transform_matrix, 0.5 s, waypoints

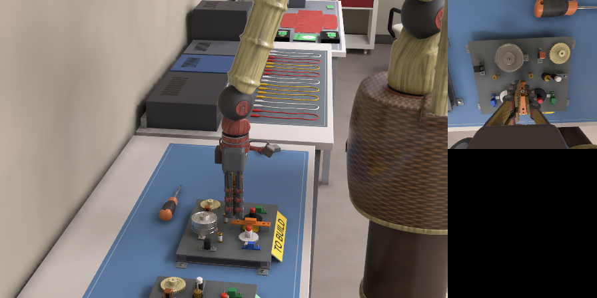R 414 358 77, 0 0 -100, 19 -98 0, 8. Base. Camera -23 1661 847, 31 -86 -41, -94 -34 0
matrix: 0.981 0.193 -0.001 0.414 0.193 -0.981 -0.003 0.358 -0.002 0.002 -1.000 0.077; gripper: 0.008
base: 0.000 0.000 0.000

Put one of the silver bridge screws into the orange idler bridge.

matrix: 0.981 0.193 -0.001 0.413 0.193 -0.981 -0.002 0.358 -0.002 0.002 -1.000 0.072; gripper: 0.000
